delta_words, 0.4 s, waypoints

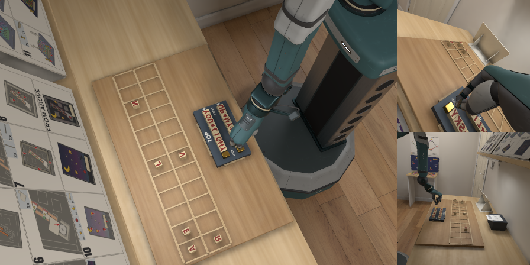R 145 1121 441, 1 100 0, -72 1 -69, 0, tips 14 41 124, 18 50 125, 6 44 64. Base. Camera 1206, 2 92 39, 100 -2 0

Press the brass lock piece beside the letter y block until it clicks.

R left 17 up 76 away 33 cw 5 open 57t502455500i498550499m500499511 B500500500
